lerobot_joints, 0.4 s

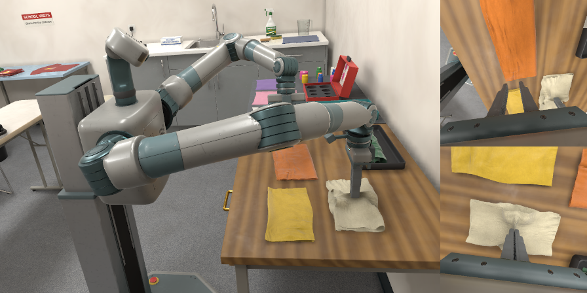R joints 105 3 -116 60 -64 76 51, 728 8 860, 0 0 -100, 0 100 0, 2. L joints 123 53 -117 115 119 -66 -36, 531 214 950, 0 -34 -94, 100 0 0, 31. Torso joints 574. Base. Camera 500 -989 1497, -16 89 -42, 99 13 -9
{"right_j1.pos": 105.0, "right_j2.pos": 2.6, "right_j3.pos": -116.4, "right_j4.pos": 59.7, "right_j5.pos": -63.9, "right_j6.pos": 76.3, "right_j7.pos": 50.6, "right_grip.pos": 2, "left_j1.pos": 122.9, "left_j2.pos": 52.7, "left_j3.pos": -116.6, "left_j4.pos": 115.2, "left_j5.pos": 119.1, "left_j6.pos": -66.0, "left_j7.pos": -36.3, "left_grip.pos": 24, "t1.pos": 574.0, "forward.pos": 0.0, "left.pos": 0.0, "turn_left.pos": 0.0}

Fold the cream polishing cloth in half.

{"right_j1.pos": 108.1, "right_j2.pos": 3.0, "right_j3.pos": -114.8, "right_j4.pos": 60.0, "right_j5.pos": -62.5, "right_j6.pos": 79.5, "right_j7.pos": 50.6, "right_grip.pos": 2, "left_j1.pos": 122.8, "left_j2.pos": 52.7, "left_j3.pos": -116.6, "left_j4.pos": 115.2, "left_j5.pos": 119.0, "left_j6.pos": -66.0, "left_j7.pos": -36.3, "left_grip.pos": 24, "t1.pos": 574.0, "forward.pos": 0.0, "left.pos": 0.1, "turn_left.pos": 0.0}
